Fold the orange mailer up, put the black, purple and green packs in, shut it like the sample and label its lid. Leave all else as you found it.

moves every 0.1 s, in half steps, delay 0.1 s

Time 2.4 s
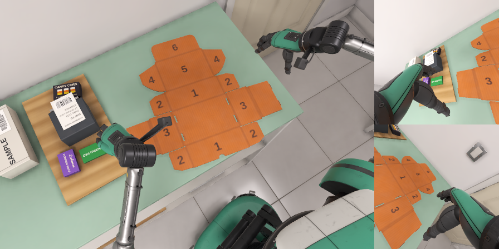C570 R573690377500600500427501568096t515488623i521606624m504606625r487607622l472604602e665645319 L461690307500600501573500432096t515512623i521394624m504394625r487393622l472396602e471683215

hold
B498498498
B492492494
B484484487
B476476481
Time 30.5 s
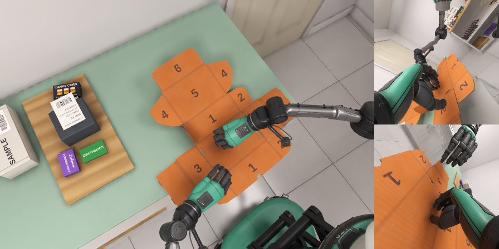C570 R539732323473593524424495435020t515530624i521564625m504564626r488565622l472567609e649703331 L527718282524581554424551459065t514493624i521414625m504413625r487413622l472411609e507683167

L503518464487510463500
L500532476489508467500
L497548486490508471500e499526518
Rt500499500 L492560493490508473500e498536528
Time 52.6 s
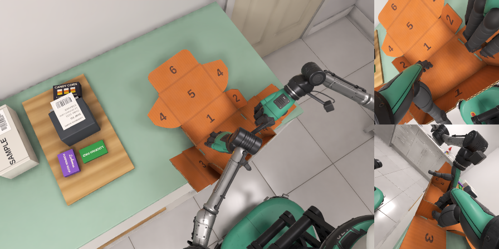C570 R570719333481598490424479438000t516542622i520553625m503554626r488547620l473549609e670701331 L543726309523592470556462427096t515534609i521375611m504370612r487374609l471379588e508685229

Rt502519491i499484493m502491495 Lm500506503
Lt500496503m500507503
Lm500508503
Lt500495504m500509504
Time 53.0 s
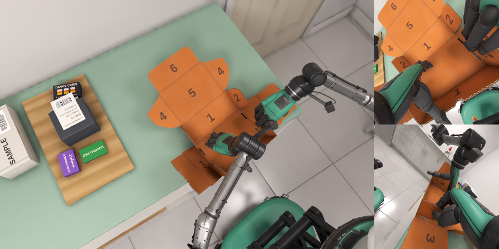C570 R570719333481598490424479438000t516542621i516553625m504554626r488547620l473549609e670701331 L543726309522593472557464426096t515534609i521375611m503370611r487374609l471379588e508686229

Lm501510504
Lt501494504m501510505
L498542496496500500500m501510505
L498538498492500497500t501493504
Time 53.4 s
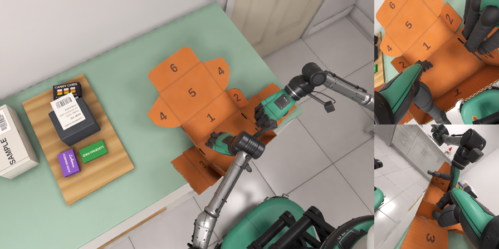C570 R570720333481598490424479438000t516542621i517553625m504554626r488547620l473549609e670701331 L543726309523593472557464426096t515534609i521375611m504373611r487374609l471379588e508686229

L496536500490500493500t501493505
R489520511500500498500 L496532500489500491500t501492505m500507504
R489518511500498498500 L496530498489500491500
R489518513 Lm500505503
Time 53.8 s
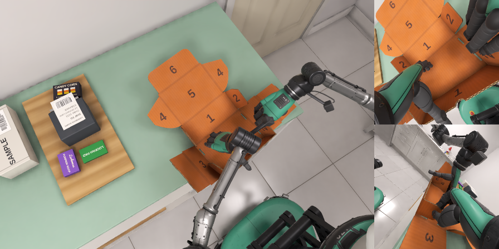C570 R569720334481598490425479438000t516542621i517553625m504554626r488547620l473549609e669702332 L543726310527590466555456429096t516533610i521375611m504377613r487374609l471379588e509685231

R489516513500496498500 L500530494
R489514515500496500500 Lm499502503
R487514515500496500500 Lt500492504m499501503
Lt500493504
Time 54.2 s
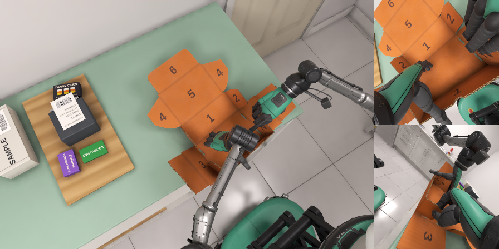C570 R568721335482598489426479436000t516542621i517553626m504554626r488547620l473549609e666702332 L543726310527590466555456429096t516532611i521375611m504378613r487374609l471379588e509685231

Lm499500504
Lm499499503
Lt500495503
R496502504500500500500 Lm499498502
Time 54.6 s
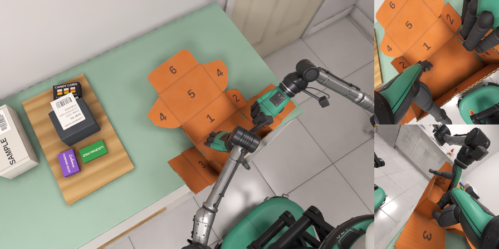C570 R568722336482598489427479435000t516542621i517553626m504554626r488547620l473549609e666702332 L543726310526591467555458428096t515530612i521375611m504378614r487374609l471379588e508685230

Lt500496502
Lt500497502m499497501
hold
Rt502514495i503486495m500493497 Lm500496501
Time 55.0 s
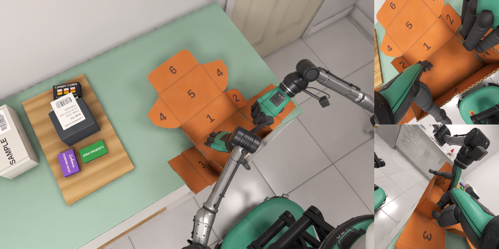C570 R568721335482598488427479435000t516542621i517553626m504554626r488547620l473549609e666702332 L543726310526591467555458428096t515531612i521375611m504377614r487374609l471379588e508685230

Rt501505499i501496499m500498499 Lt500497502
Rt500499500i499500500m500501500 Lm499495500
Ri498501500r500502500l500502500 Lm499494500
Rt499498499i499502499m500502499r500503500l500503500 Lt500498501
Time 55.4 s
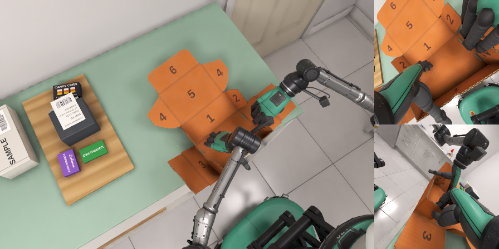C570 R568721336482598489427479435000t516541622i517555626m504555626r488547620l473549609e666702332 L543726310526591467556459428096t515531612i521375611m504377614r487374609l471379588e508685230

Rt499498499i499502499m500502499r500504500l500504500 Lm499493499
Rt499493501i499507499m500507500r500508501l500506500
Rt499485503i500513500m500510500r500514501l500518500 Lm499492499
Rt499480503i502515500m500514500r500518501l499521500
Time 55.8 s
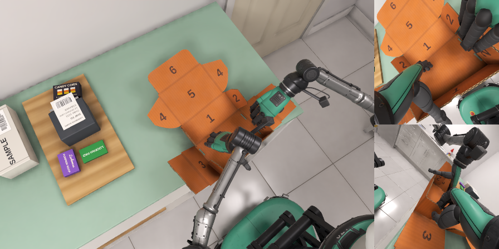C570 R568721336482598489427479435013t515534622i516561625m504562626r488556621l473557610e666702332 L543726309525591468556459428096t515532611i521375611m504377613r487374609l471379588e508685230

Rt500478502i502518500m500516500r500519501l498522500 Lt499497502m499492499
Rt500479501i502518500m500517500r500520501l499520500
Rt500480500i503519500m500519500r499522500l501516500 Lm499491499
Rt500481500i503518500m500520500r500518501l501515498
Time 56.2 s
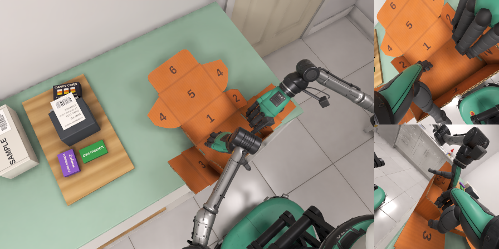C570 R568721336482598489427479435054t515511625i518581625m504579626r488578622l471583610e666702332 L543726309525591468556459428096t515532611i521375611m504376613r487374609l471379588e508685230

Rt500482499i502518500m500520500r500518499l502513495
Rt500482496i501517498m500519499r500517499l500515493 Lm499490498
Rt500487496i500513497m500514498r500515498l499516492
Rt500494497r500511498l499511494
